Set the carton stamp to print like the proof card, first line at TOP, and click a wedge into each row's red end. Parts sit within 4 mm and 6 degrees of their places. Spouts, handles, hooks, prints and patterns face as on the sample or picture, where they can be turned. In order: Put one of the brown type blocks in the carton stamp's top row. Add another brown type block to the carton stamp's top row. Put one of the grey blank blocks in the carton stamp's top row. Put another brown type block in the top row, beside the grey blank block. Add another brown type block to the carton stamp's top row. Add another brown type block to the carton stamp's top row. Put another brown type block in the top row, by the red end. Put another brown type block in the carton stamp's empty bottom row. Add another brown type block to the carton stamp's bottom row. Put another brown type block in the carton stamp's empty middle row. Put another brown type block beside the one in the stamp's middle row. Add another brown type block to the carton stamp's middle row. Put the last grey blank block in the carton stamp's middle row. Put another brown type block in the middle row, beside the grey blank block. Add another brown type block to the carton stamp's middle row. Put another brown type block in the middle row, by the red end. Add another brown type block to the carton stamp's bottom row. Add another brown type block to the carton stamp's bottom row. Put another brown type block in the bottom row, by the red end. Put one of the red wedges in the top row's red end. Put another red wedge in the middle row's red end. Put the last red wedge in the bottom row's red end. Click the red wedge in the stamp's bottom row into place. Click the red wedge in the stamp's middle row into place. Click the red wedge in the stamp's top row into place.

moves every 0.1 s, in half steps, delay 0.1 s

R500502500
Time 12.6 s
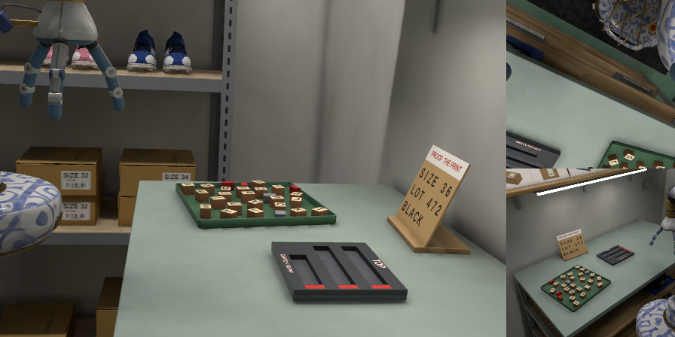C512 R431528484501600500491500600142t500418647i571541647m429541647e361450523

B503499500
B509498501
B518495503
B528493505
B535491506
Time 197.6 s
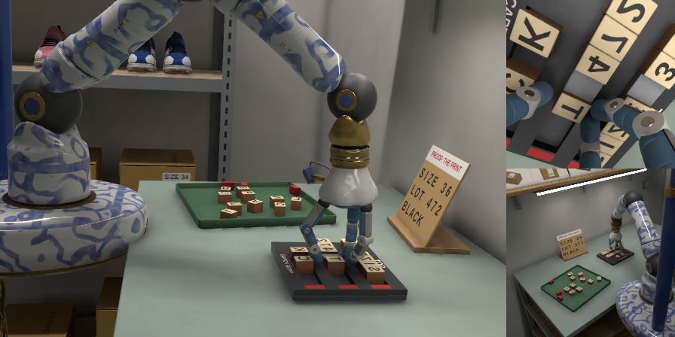C512 R540583484506600502599494512025t500455646i508504647m493504647e473477506

R500484506500494500500t500502500
R498470516500488500500t500501500
R490464545499474502500t500499500
R480466575499458502500
R474476599499448502500
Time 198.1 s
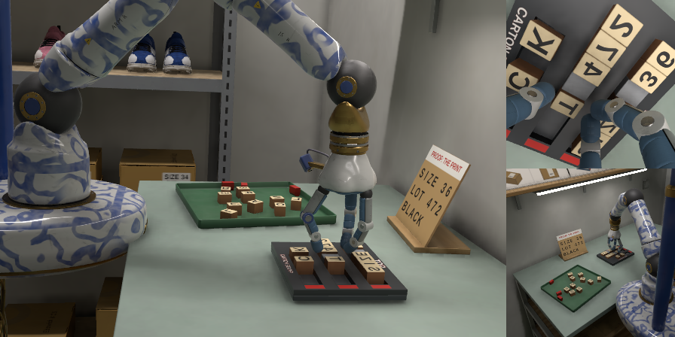C512 R540577489505600503597495522024t500456647i508504647m493504647e470474508

R471492610499444502500
R470502614499442502500
R470502616499442502500
R470502616498442501500
R470504614498442501500
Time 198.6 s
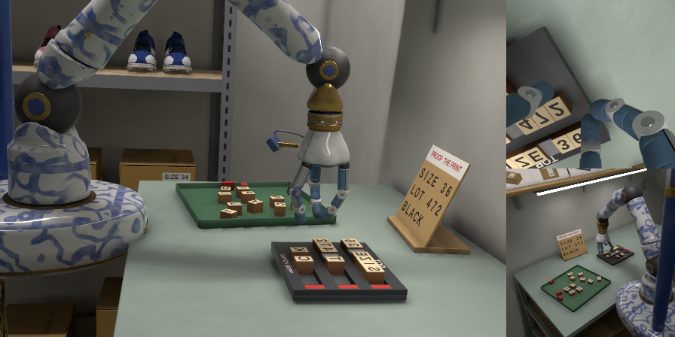C512 R531574522502600503569497572025t500455647i508504647m493504647e462466519

R472504615499442502500
R472504615499442502500
R470504614498442501500
R470506614498442501500
R472510606500450500500
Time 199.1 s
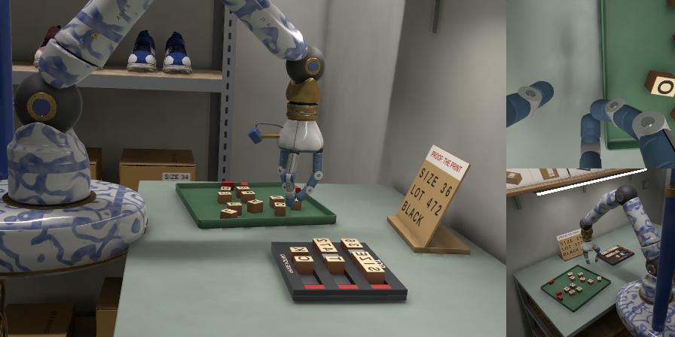C512 R523574550500600501526499597025t500455647i508504647m493504647e461466527

R476514591500464500500
R483518566500478500500
R489522541500490500500
R495514517
R499506504
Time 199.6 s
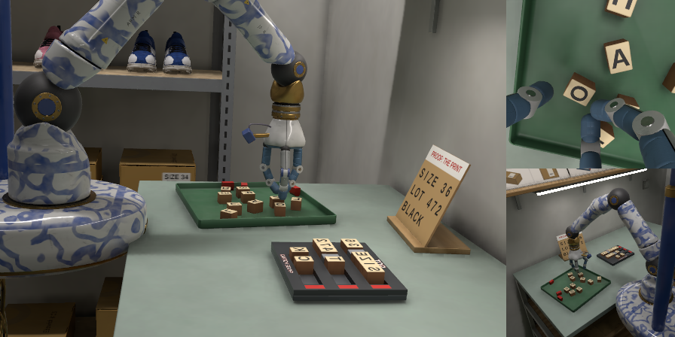C512 R518578572500600499496501600025t500455647i508504647m493504647e463469536

hold
hold
R500516500
R500530500
R501532498
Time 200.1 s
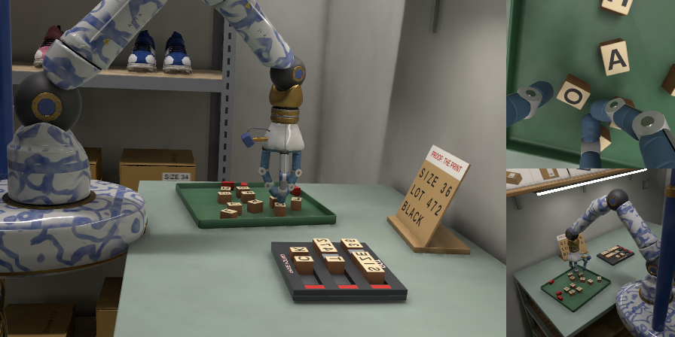C512 R518582572500600500496500600025t500455647i508504647m493504647e465470536

R499528498
R498518499
hold
hold
hold
Rt500509500
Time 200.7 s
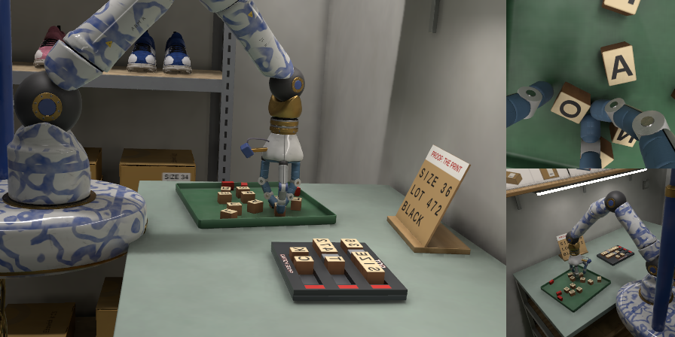C512 R517585572500600500496500600025t500455647i508504647m493504647e466471537

hold
hold
hold
Rt500504499
Rt500506499i499499499m500499499
Rt500508498i498498498m501498498
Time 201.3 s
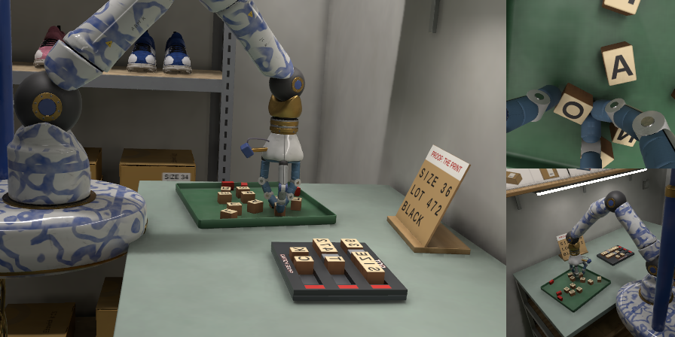C512 R517585572500600500496500600020t500463647i507505647m493505647e466471537

Rt500508498i498497498
Ri498496498m501496498
Rt500507498i498494498m502495498
hold
hold
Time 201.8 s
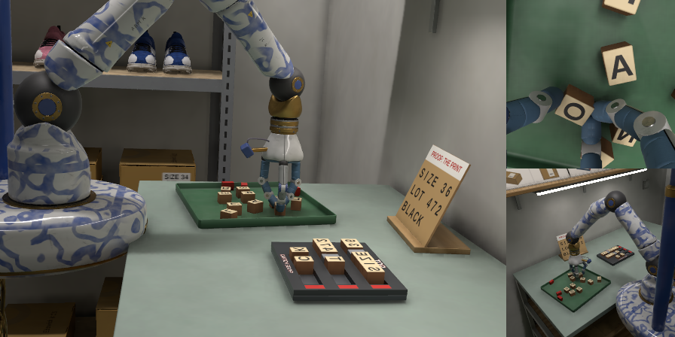C512 R517585572500600500496500600019t500465646i507505646m492505646e466471537

R500484500
R501462496502502501500
R505446483502506501500
R509442465500512500500
R516456432502526501500
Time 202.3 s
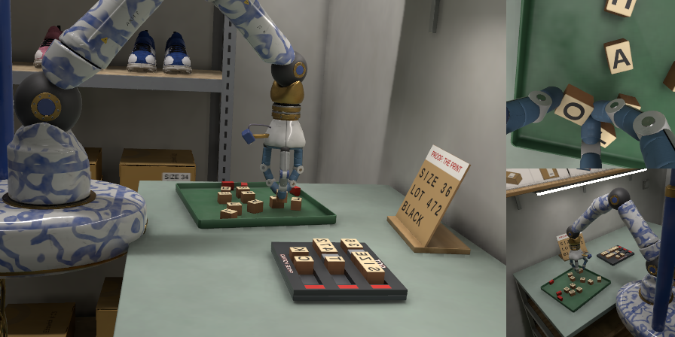C512 R518576570500600501499499600019t500465646i507505647m493505646e463468535

R522474400504538501500
R527490381506550500500
R527500379506556500500
R527504381504556499500
R527504381503558497500
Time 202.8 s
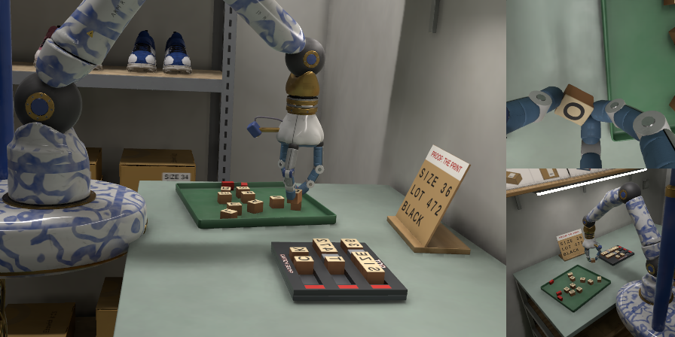C512 R525571542501600505540495591019t500465646i507505647m493505646e459464523

R527504381503558497500
R525504380503558497500
R525506380503558495500e507506473
R526506383503556495500
R526504383502556494500
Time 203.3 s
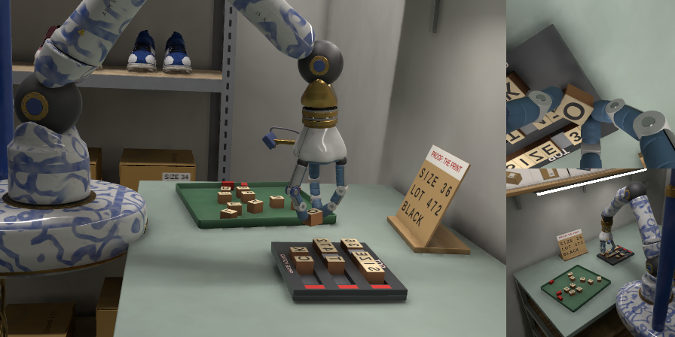C512 R533571506509599507585489552019t500465646i507505647m493505646e461465512

R524506382502556494500
R524510391502548494500
R521514404499538496500
R516520432499522498500
R509522459499510498500
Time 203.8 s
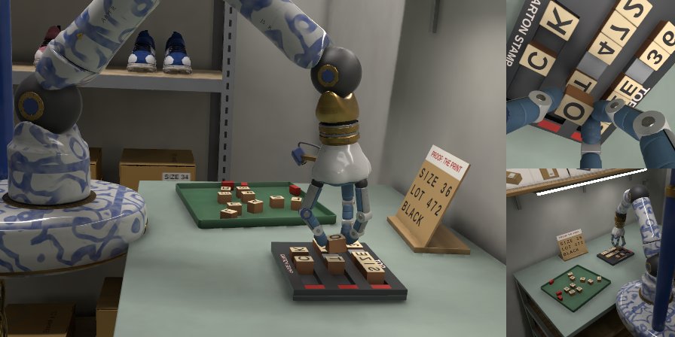C512 R540574479515599503598485515019t500465646i507505647m493505646e466471503

R503516482
hold
R499502502500500500500
hold
R500504500
R502516501501500498500
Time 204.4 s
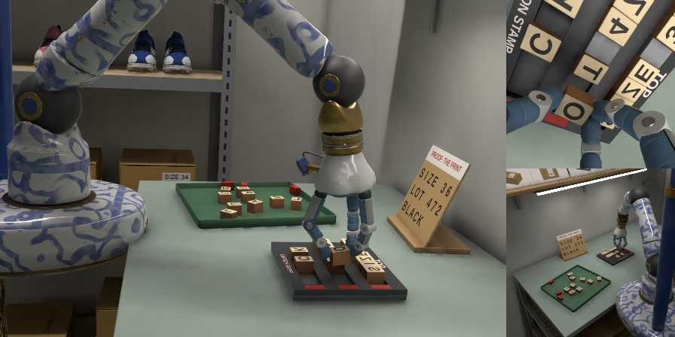C512 R540576476515599503598485514019t500465646i507505646m493505646e467472502

R501528502503500497500
R499526502
R500516500
R498510501
R496506501
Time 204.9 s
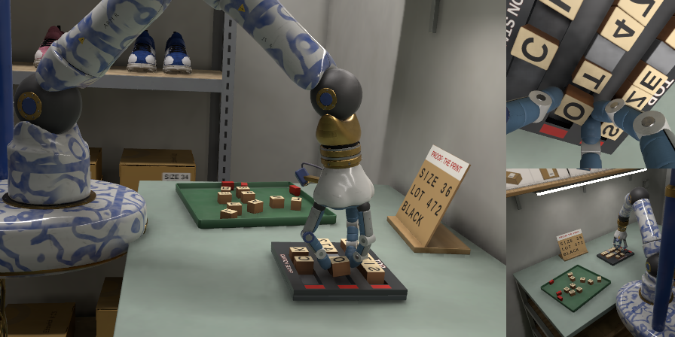C512 R540581476517599504598483514019t500465646i507505646m493505646e468474501

R498506499501500504500
R502508501499500510500
R505512503497500518500
R506510508496500522500
R504508509498498514500
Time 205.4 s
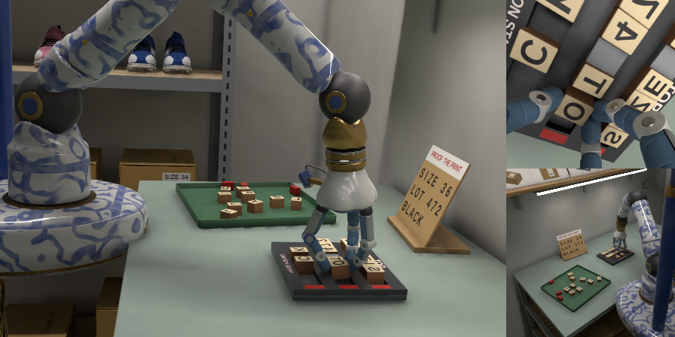C512 R540582477507600503599493514019t500465646i507505647m493505646e474479502

R500504508
R500502506499500502500
R505504505499500504500
R504506501499500504500
hold
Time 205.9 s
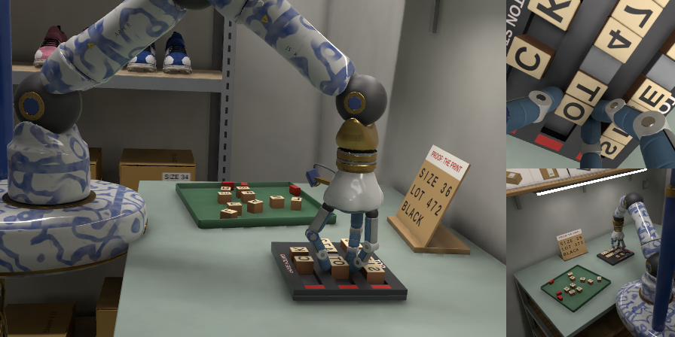C512 R541583479501600503599498515019t500465646i507504646m492504646e475480503

Rt500500501i500499500m501500500
Rm502500501
Rt500492500
R500502500t500487498m502498500
Rt500483497
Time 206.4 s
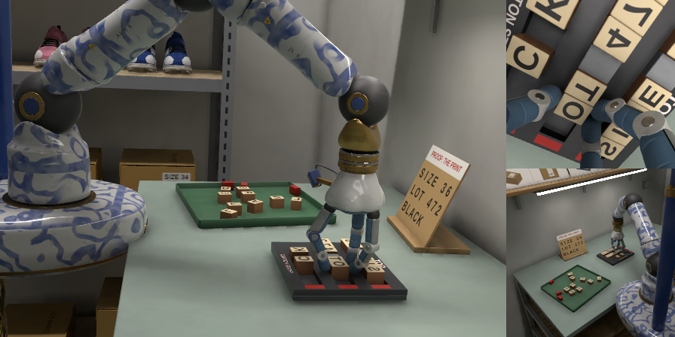C512 R541583479501600502599499514021t500462647i507504647m493505647e476481504

Rt500495499
Rt500503501i499500500m500500499
Rt500508501
Rt500506501
hold
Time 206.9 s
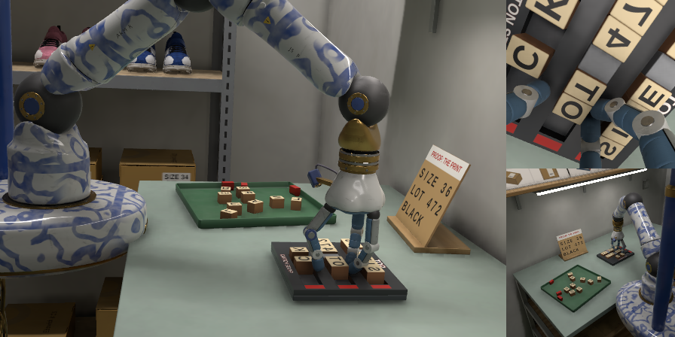C512 R541583479501600502599499514026t500454646i508504647m493504647e476481503

hold
hold
R502502501
R503498503
R502482507500498500500
R498466516500494500500
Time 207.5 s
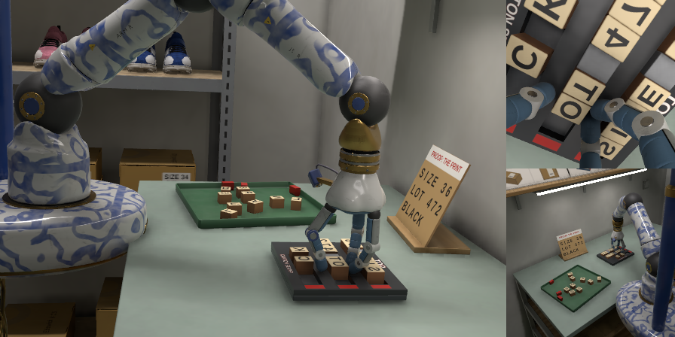C512 R541583479501600502599499514024t500457647i507504647m493504647e476481504

R494460546500484500500
R491464580500472500500
R487478604500464500500
R486492616499458502500
R485500622499454502500
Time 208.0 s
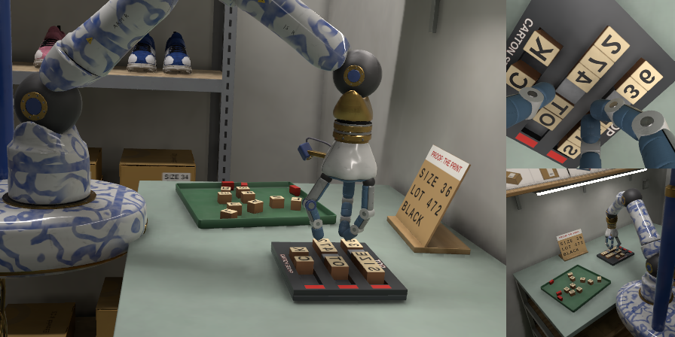C512 R539574498501600502593499537024t500457647i507504647m493504647e469472513

R484502624500454500500
R485502622500454500500
R485504620500454500500
R485504620500454500500
R485504620500456500500
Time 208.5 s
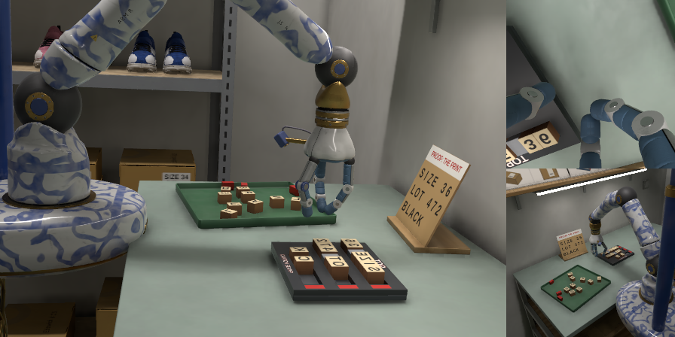C512 R535574532500600501568499573024t500457647i507504647m493504647e466469525

R487504623500454500500
R485504622500454500500
R485504622500456500500
R486504618500458500500
R487508612500464500500
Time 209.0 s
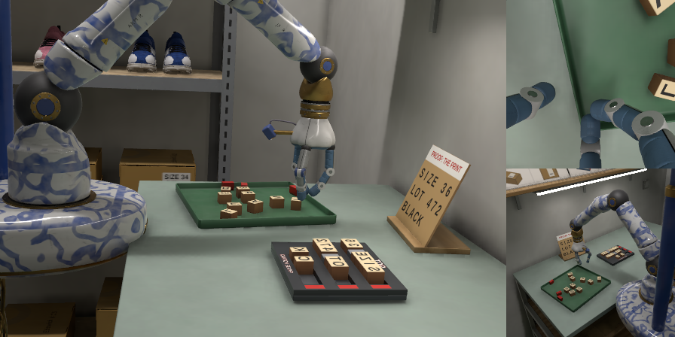C512 R531574562500600500535500594024t500457647i507504647m493504647e467471534

R489514598502472499500
R491520572502484499500
R493522542500494500500
R497516518500498500500
hold
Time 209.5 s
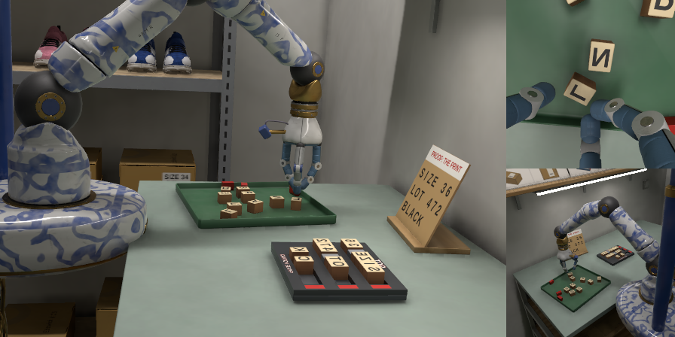C512 R528578585500600500514501599024t500457647i507504647m493504647e470477545

R500502500
hold
R500504500
R498514499
R498526499
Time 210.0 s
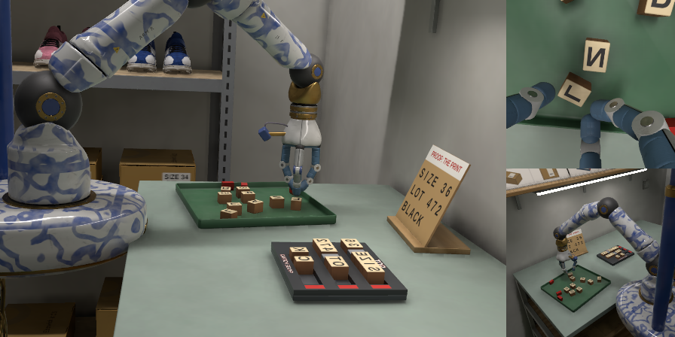C512 R528579585500600500514500599024t500457647i507504647m493504647e470478545

R500532500
R500530500
R500518500
R498506499500502500500
hold
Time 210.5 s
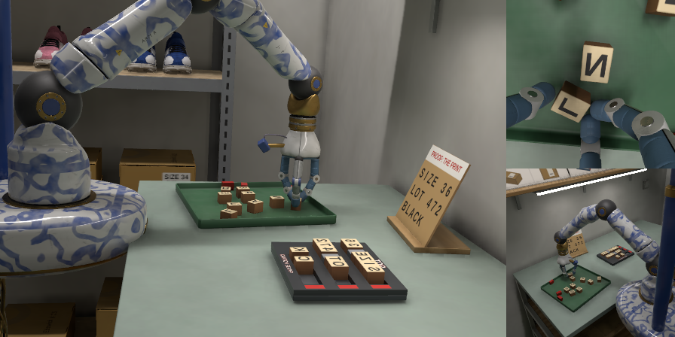C512 R528585586500600500514500599024t500457647i507504647m493504647e472480546

hold
Rt500507500
hold
hold
Rt500504500
Rt500505499
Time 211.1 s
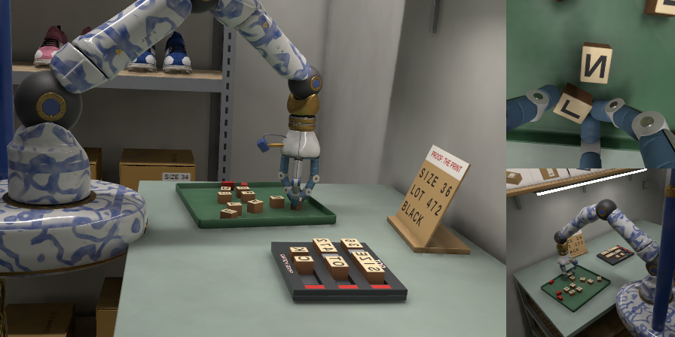C512 R528585585500600500515500599021t500462647i507504647m493504647e472480546

Rt500507499i499499498
Rt500508498m501498499
Rt500508498i498497497m502497499
Ri498496498m502496498
Ri497494498m502494498
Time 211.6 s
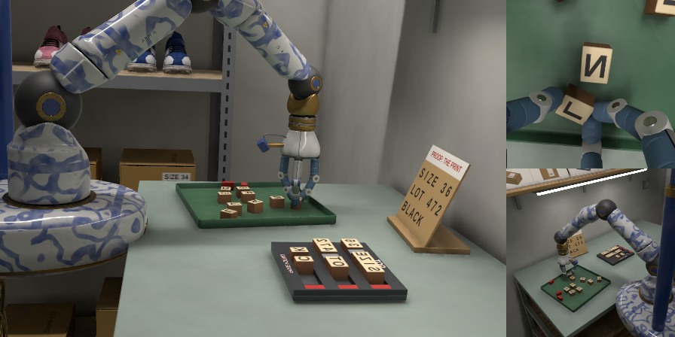C512 R528585585500600500515500599019t500465646i507506646m493505647e472480546

hold
hold
R500484500
R501462496
R503446480500504500500
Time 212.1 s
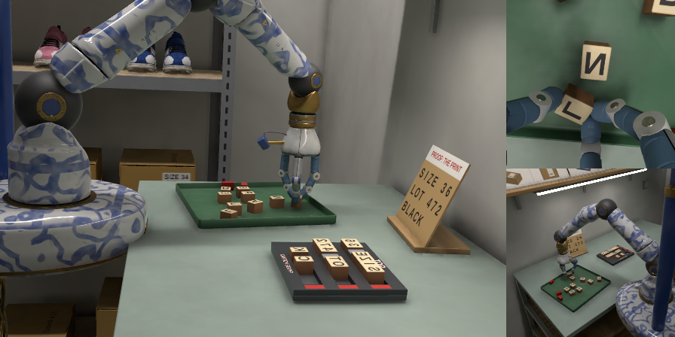C512 R528581585500600500515500599019t500465646i507505646m493505647e470478545

R504440460502508499500
R508456423502518499500
R511474393502530499500
R513490377504538499500
R512500373505544497500
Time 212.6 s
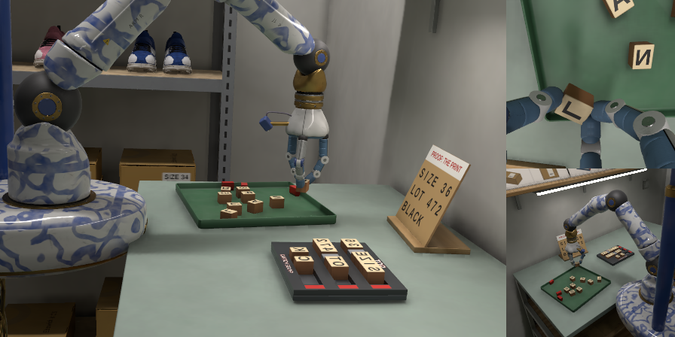C512 R530571567502600502532497595019t500465646i507505646m493505647e465471536

R512504375503546497500
R513504377503546497500
R513504377503546497500
R511504377501544496500
R512502375500544494500e495496472
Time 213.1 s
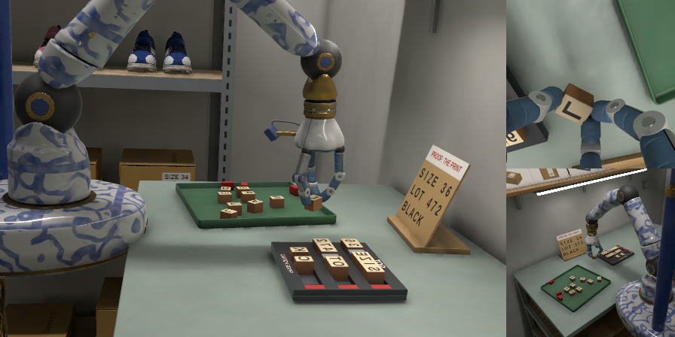C512 R534571529507600504571492570019t500465646i507505646m493504647e462466521

R512504375502546494500
R511504377502546494500
R514504375499546496500
R513504377499546496500
R513506377500544494500
